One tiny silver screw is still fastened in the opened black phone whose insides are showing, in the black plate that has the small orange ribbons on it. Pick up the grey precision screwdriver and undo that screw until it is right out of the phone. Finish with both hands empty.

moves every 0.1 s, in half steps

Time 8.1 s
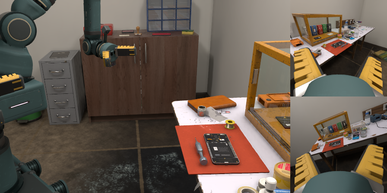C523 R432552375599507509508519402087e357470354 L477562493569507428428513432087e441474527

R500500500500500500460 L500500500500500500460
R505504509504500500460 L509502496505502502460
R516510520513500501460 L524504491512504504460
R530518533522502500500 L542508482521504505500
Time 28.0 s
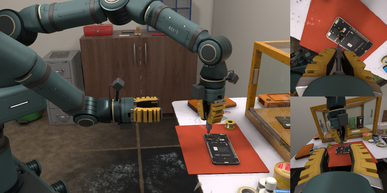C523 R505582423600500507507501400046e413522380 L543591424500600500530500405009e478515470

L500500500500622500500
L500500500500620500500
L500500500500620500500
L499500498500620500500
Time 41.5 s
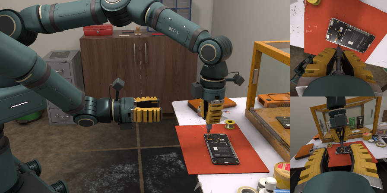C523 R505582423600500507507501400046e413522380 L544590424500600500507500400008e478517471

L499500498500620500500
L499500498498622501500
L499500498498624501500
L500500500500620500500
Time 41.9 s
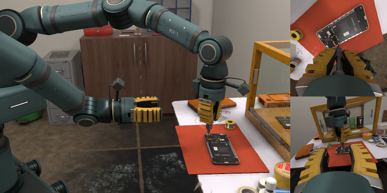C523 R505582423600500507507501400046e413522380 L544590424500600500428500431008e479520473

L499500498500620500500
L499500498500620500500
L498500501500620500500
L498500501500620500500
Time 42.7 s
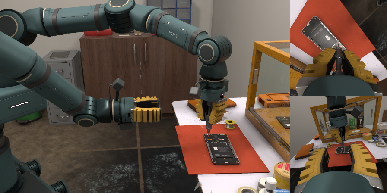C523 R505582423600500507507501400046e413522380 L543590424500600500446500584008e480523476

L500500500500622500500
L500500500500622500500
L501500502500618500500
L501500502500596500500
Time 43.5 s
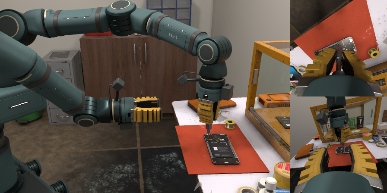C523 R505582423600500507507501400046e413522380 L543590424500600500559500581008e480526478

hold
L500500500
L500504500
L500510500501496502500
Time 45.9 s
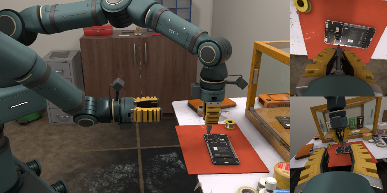C523 R505582423600500507507501400046e413522380 L544591424500600500508500400009e478518472

L498502501500380500500
L498502501500382500500
L498502501500382500500
L500502500500380500500
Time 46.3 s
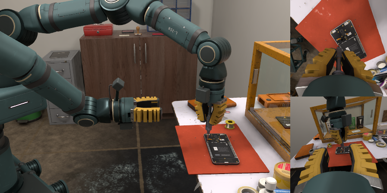C523 R505582423600500507507501400046e413522380 L543591424501600500581500441009e478515470

L500502500500380500500
L500502500501380502500e493488477
L497502499501378502500
L499502498500384500500
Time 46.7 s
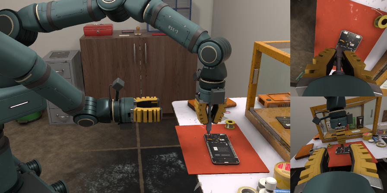C523 R505582423600500507507501400046e413522380 L543591424500600500597500524009e477513466

L499502498500404500500
L500500500500430500500
L500496500
L500494500500508500500
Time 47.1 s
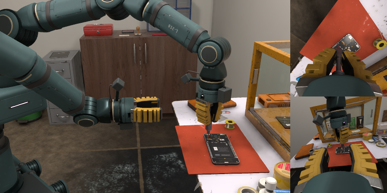C523 R505582423600500507507501400046e413522380 L543591424500600500580500560009e476511465

L501494502500558500500
L501496502500600500500
L502498499500618500500
L502500499500622500500
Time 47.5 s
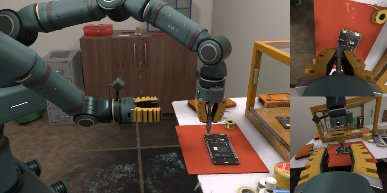C523 R505582423600500507507501400046e413522380 L543590424500600500600500493009e477512467

L503500501500620500500
L501500502500622500500
L502500499500622500500
L501500497500620500500
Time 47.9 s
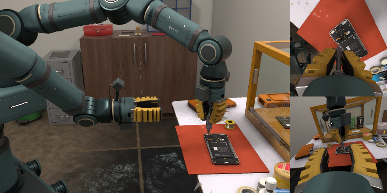C523 R505582423600500507507501400046e413522380 L544590424500600500558500419008e478515470

L502500499500622500500
L502498499500622500500
L499500498500622500500
L499500498500618500500
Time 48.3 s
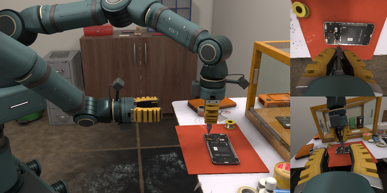C523 R505582423600500507507501400046e413522380 L544590424501600500474500403008e478517472

L499500498498622501500
L499500498498622501500
L499500498500620500500
L499500498500622500500
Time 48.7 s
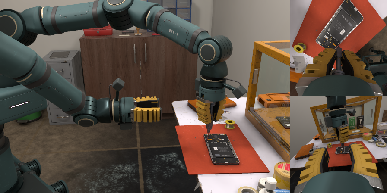C523 R505582423600500507507501400046e413522380 L544590423500600500409500458008e479520474

L500500500500622500500
L500500500500622500500
L497500499500620500500
L497500499500622500500
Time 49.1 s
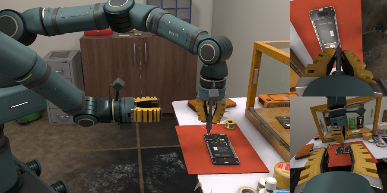C523 R505582423600500507507501400046e413522380 L543590423500600500410500544008e479522475

L498500501500620500500
L498500501500620500500
L498500501500620500500
L498500501500620500500
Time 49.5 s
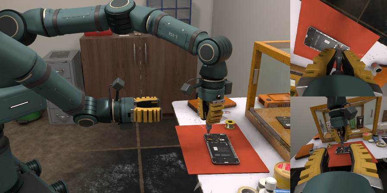C523 R505582423600500507507501400046e413522380 L543590423500600500476500597008e480524476

L501500502500620500500
L501500502500618500500
L501500502500598500500
L498500501500572500500
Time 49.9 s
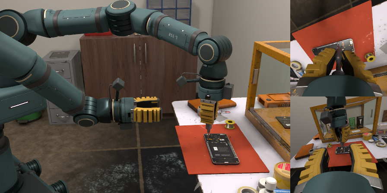C523 R505582423600500507507501400046e413522380 L543590424500600500550500587008e480526477

L500500500500538500500
hold
L500500500500502500500
hold
L500500500
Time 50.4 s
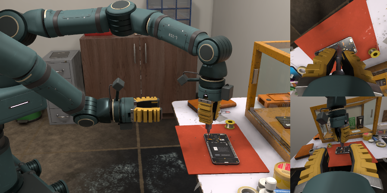C523 R505582423600500507507501400046e413522380 L543590424500600500560500580008e480526478

L499504498
L499510498501496502500
L500508500501482502500
L500502500500462500500
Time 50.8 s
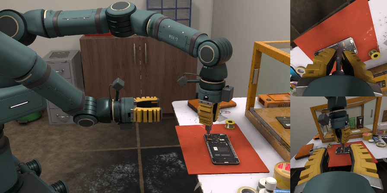C523 R505582423600500507507501400046e413522380 L543591424499600500555500583008e480527477

L500502500500430500500
L502502499500400500500
L501502497501384502500
L502502499500380500500
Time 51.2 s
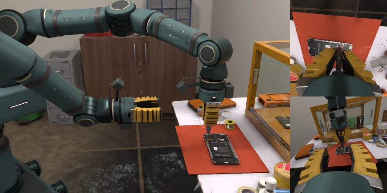C523 R505582423600500507507501400046e413522380 L543591423499600500493500600008e480526476

L502502499500382500500
L502502499500382500500
L502502499500378500500
L502502499500382500500
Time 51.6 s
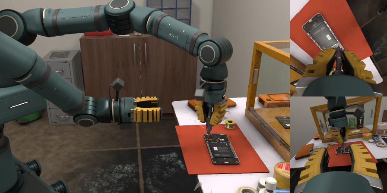C523 R505582423600500507507501400046e413522380 L543591423499600499419500559009e480524476

L501502502500380500500
L501502502500382500500
L501502502500382500500
L503502501500380500500e496484491
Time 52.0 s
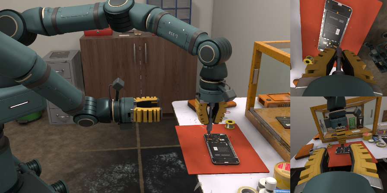C523 R505582423600500507507501400046e413522380 L544591423501600499403500476009e479522475

L501502502500382500500
L500502500500380500500
L501502502500382500500
L501502502500380500500
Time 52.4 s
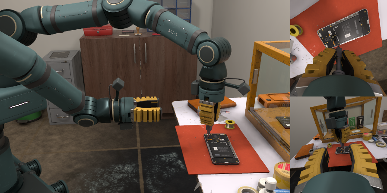C523 R505582423600500507507501400046e413522380 L544591424501600499454500411009e479518473

L501502502500378500500
L498502501500382500500
L498502501500380500500
L498502501500382500500
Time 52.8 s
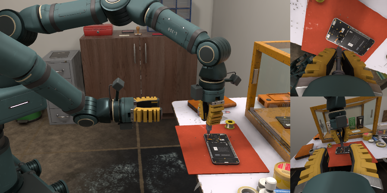C523 R505582423600500507507501400046e413522380 L543591424502600500540500408009e478516471

L500502500500382500500
L500502500500380500500
L497502499500380500500
L497502499500380500500
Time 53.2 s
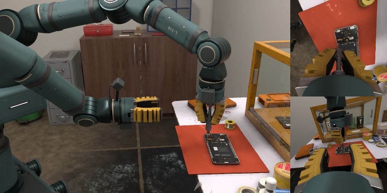C523 R505582423600500507507501400046e413522380 L543591424501600501595500470009e477514469

L499502498500380500500
L499502498500382500500
L499502498500404500500
L499500498500434500500
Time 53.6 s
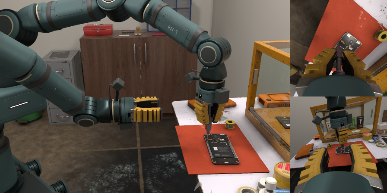C523 R505582423600500507507501400046e413522380 L543591424500600501588500548009e477512466

L500496500
L500494500500508500500
L500492500500558500500
L503496501500598500500
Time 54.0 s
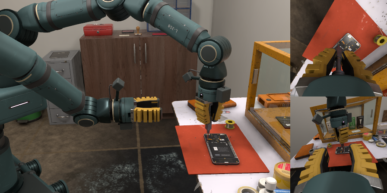C523 R505582423600500507507501400046e413522380 L543590424500600501589500545008e476512466

L503498501500616500500e504504509
L503500501500622500500
L500498500500622500500
L501500502500620500500
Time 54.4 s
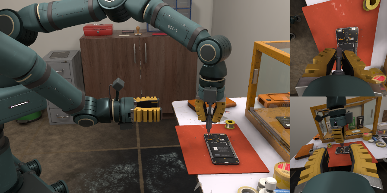C523 R505582423600500507507501400046e413521380 L543590424501600501592500461008e477513469

L502500499500620500500
L502500499500620500500
L502500499500622500500
L502500499500622500500
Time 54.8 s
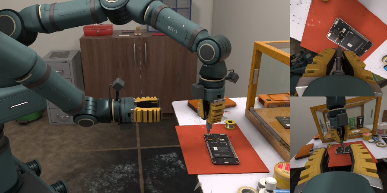C523 R505582423600500507507501400046e413522380 L543590424501600500529500404008e478516472

L502500499500620500500
L501500497500624500500
L499500498500620500500
L499502498500624500500
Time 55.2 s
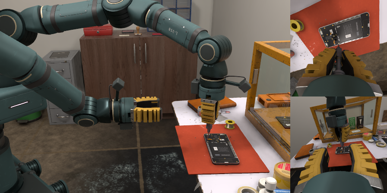C523 R505582423600500507507501400046e413521380 L544590424501600499444500417008e479519474

L499500498500620500500
L500500500500620500500
L499500498500620500500
L499500498500620500500
